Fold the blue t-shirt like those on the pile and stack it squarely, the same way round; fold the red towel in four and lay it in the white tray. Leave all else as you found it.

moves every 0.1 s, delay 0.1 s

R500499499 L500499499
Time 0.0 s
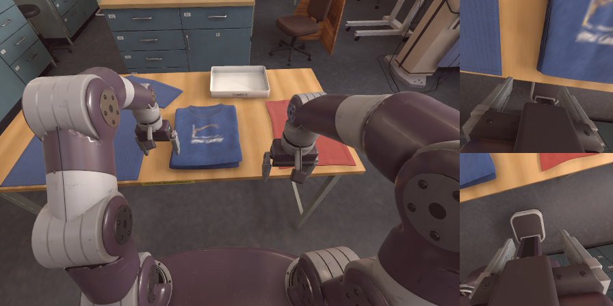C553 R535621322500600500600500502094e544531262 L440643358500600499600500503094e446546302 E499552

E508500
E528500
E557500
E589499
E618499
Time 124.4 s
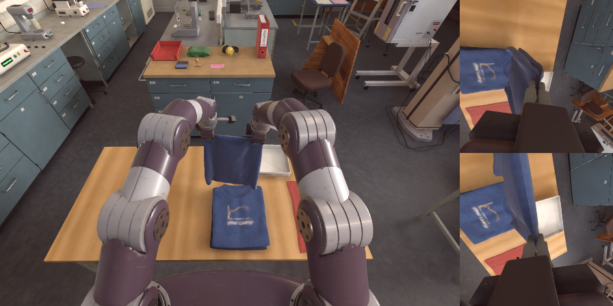C548 R525655406498592539507461592008e535570323 L479654410501592539506461592007e466574324 E500548

R506502519504497498500 L507501512503496498500
R506501517503497499500 L505501511503497498500
R505501514503497499500 L504501509503498498500
R504501512503497499500 L504501508503498498500
R503501509 L503500507502498499500
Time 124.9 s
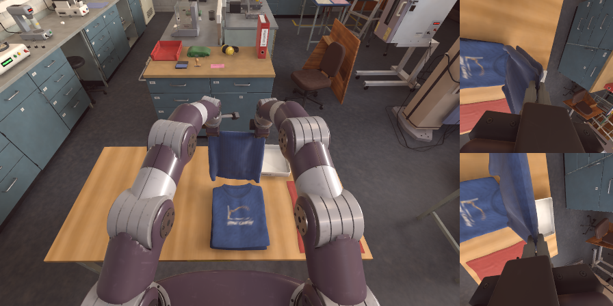C548 R528656416498590543501457590008e537576326 L482656416501590543500457590007e467579326 E500548

R502500508502499499500 L502500505502498499500
R501500505502499499500 L502500503
R501499503 L501499502501499499500
hold
hold
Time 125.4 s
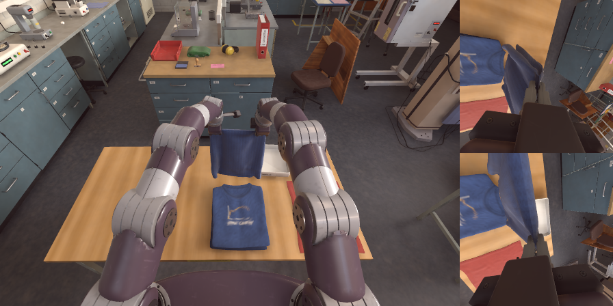C548 R530657420498589545498455589008e537581329 L484656419502589545497455589007e468583328 E500548

hold
hold
hold
R498499498 L498499497
hold
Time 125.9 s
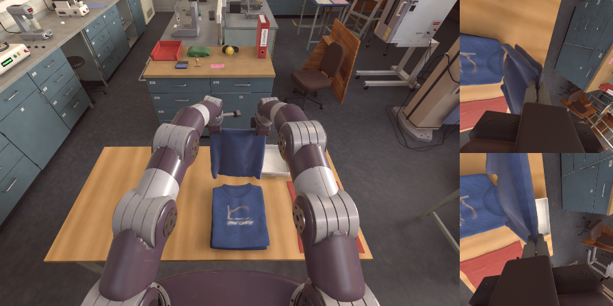C548 R530656420498589545498455589008e537581329 L484656419502589545497455589007e468583328 E500548

hold
hold
L500498498
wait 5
R500501498 L499501499
R500504499 L499504500
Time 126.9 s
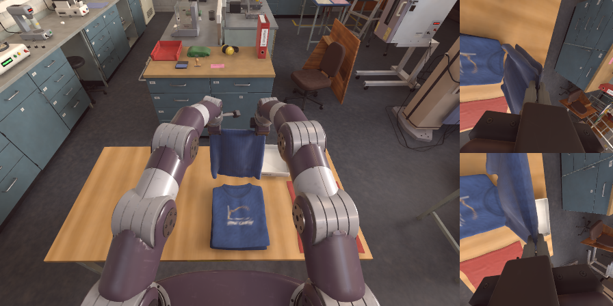C548 R529657420498589545498455589008e537581329 L483657419502589545497455589007e468583328 E500548

R500508501 L500508501
R500512502 L500512502500500499500
R500515502 L500515502
R499518500 L499517500501500499500
R499519498501499501500 L500519498501500498500
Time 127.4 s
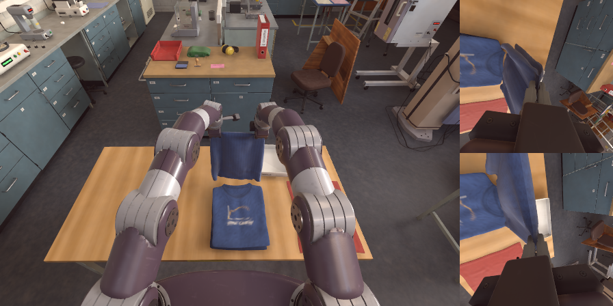C548 R529664421498589545498455589008e537587330 L483664420502589545497455589007e467589330 E500548

R500520494 L500521493
R500519484 L501521483500501498500
R500519473 L501519474500501498500
R500515468500500501500 L501515468500501498500
R501511467 L501511467500500497500
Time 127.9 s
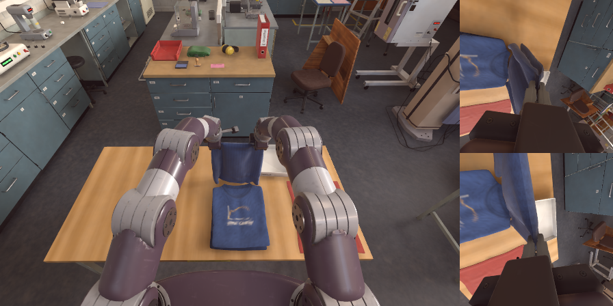C548 R529675413496589546498454589008e537584328 L484675411506589545496455589007e467585328 E500548

R501509467500500501500 L501509467500500497500
R500508467 L501509468500500498500
R500508466 L502508467500501498500
R501508466501500501500 L502508466500501498500
R500509467 L501509466500500498500
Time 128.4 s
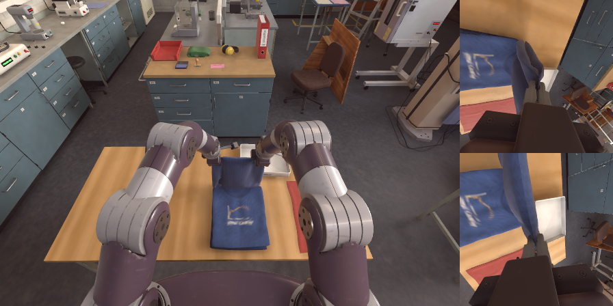C548 R529680396495588547499453588008e537576323 L484680395510588546495454589007e467577322 E500548

R500510468501499500500e499498497 L501510468500500498500e501498489
R500512469501499500500 L502512469501500499500
R500514470501500501500 L502515469501500499500
R500515470501500501500 L502516469501500499500
R500517470 L502517470501500499500
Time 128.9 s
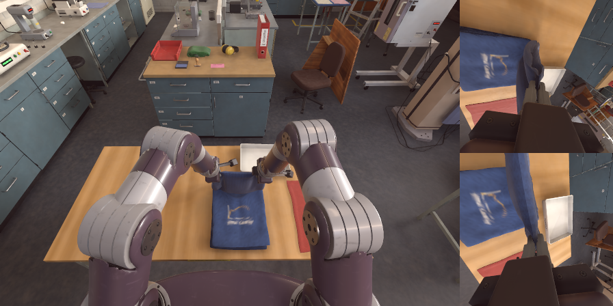C548 R530686382494587548499451587008e537573321 L485685381513587547494453588007e467576318 E500548

R501518471502499500500 L502517471502500499500
R501518474502500500500 L502518473502500498500
R502514480502500500500 L501514480
R500509487501500501500 L501509487500501498500
R499506491501500501500 L502507490500501498500
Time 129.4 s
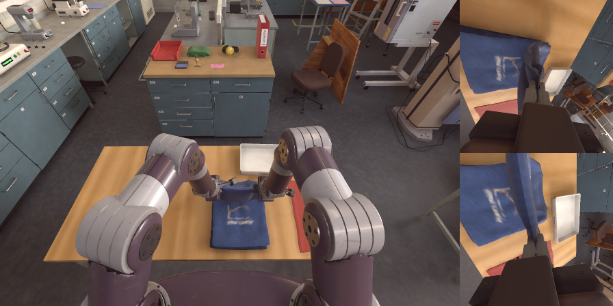C548 R530695369493586551499449586008e536578321 L485694368515586549493451587007e469580316 E500548

R499506491 L501506491501500499500
R500506490 L499506490
R500509488501500500500 L499509488501500500500
R500515483502500501500 L500515483502500499500
R500520479503499501500 L501520479502500498500
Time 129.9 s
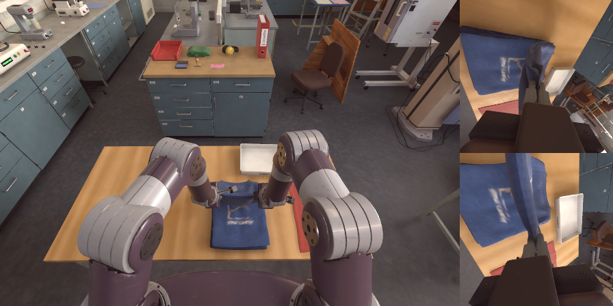C548 R530699365492585552500448585008e536581321 L486699363516585550493450586007e470582316 E500548

R500520479 L501521480502500498500
R500519481502500500500 L501519482502500498500
R500517485502500500500 L500518484
R500516487502500501500 L500515487502500499500
R500512490502500501500 L500513489
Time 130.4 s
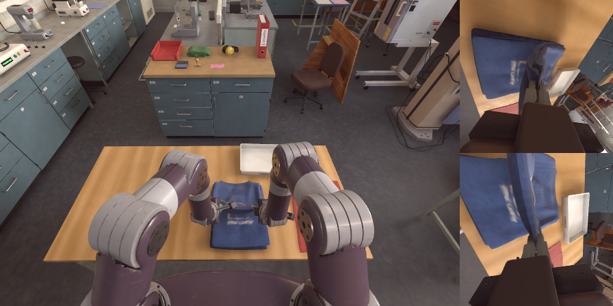C548 R530711355491583555500444583008e535593323 L486710354518583553492448585007e473593316 E500548

R500509491 L501510491501500499500
R500506494 L501506494
R500504496501500500500 L500503496
L499501498501500499500
hold
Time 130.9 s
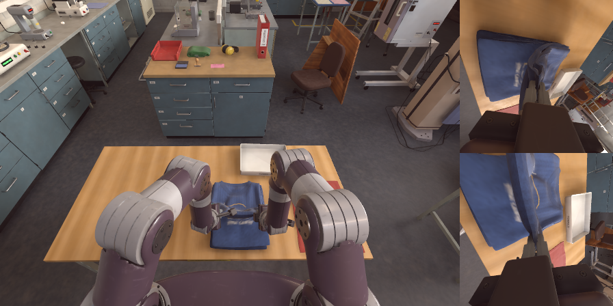C548 R530714353491582557501443582008e535598323 L486714351519582554491447584007e474597316 E500548

hold
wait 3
L501499500
R500499500
hold
hold
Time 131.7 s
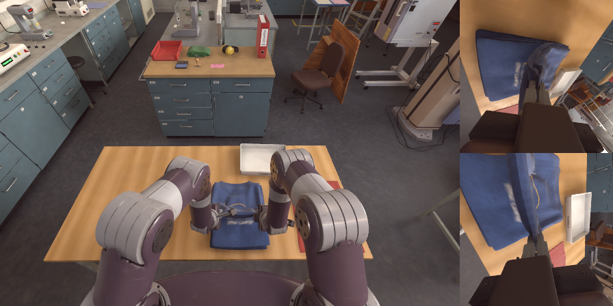C548 R530714353491582557501443582008e535598324 L486714352519582554491447584007e474597316 E500548

hold
R500500497 L499501498
R500502496 L499503496
R500505494501500500500 L500505494501500500500
R500507492 L500507492
R500510490502500500500 L500511490502500501500
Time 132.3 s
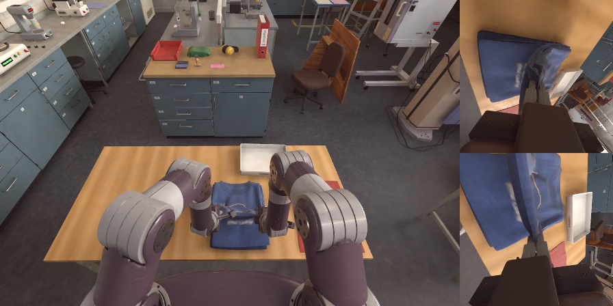C548 R530716351491582557501443582008e535600323 L486716350519582555491446584007e474600316 E500548

R500513488502500499500 L500513488
R500514487502500499500 L500515487502499501500
R500515487 L500514488502499501500
R500515487502500500500 L499515487502499501500
R500515488 L500515487502499501500
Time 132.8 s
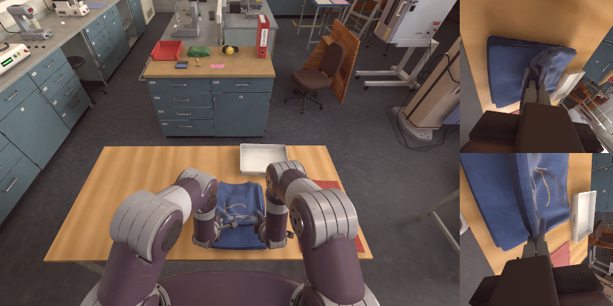C548 R530724345492580559500440580008e533610323 L486724344517580557492443582007e478609314 E500548

R500515488502500499500 L500516487503499502500
R500515488502500499500 L500516488
R500516488502500499500 L499516488502500502500
R500516488 L499516488502499502500
R500515488502500499500 L500516488502499502500
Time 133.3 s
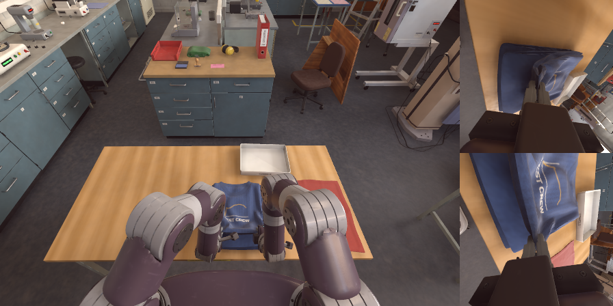C548 R531733339493578562500438579008e531621321 L486733338513578561493440580007e483619310 E500548

R500515488 L500516488502499502500
R501516489502501499500 L500515489502499502500
R501515490 L499515490502499502500
R500513491 L499513491501499502500
R500510492501500499500 L499510492501499502500
